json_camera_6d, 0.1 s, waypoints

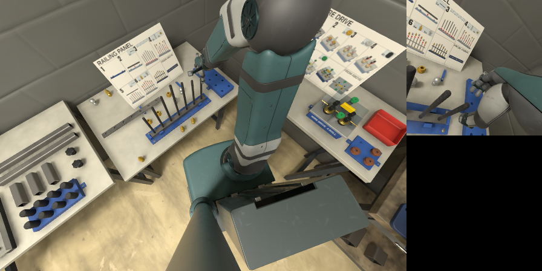R -13 -298 749, 0 36 93, -28 -89 35, 48, tips 15 15 125, 24 78 125, 6 79 125. Base. Camera 814, 0 -36 -93
{"arm": {"position": [-0.013, -0.298, 0.749], "rotation": [-0.960, 0.261, -0.102, -0.281, -0.895, 0.347], "gripper": 0.048, "thumb": [0.015, 0.015, 0.125], "index": [0.024, 0.078, 0.125], "middle": [0.006, 0.079, 0.125]}, "base": [0.000, 0.000, 0.000]}

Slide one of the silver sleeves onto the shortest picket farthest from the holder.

{"arm": {"position": [-0.014, -0.315, 0.742], "rotation": [-0.957, 0.270, -0.108, -0.291, -0.890, 0.352], "gripper": 0.049, "thumb": [0.015, 0.015, 0.124], "index": [0.024, 0.079, 0.125], "middle": [0.006, 0.079, 0.125]}, "base": [0.000, 0.000, 0.000]}
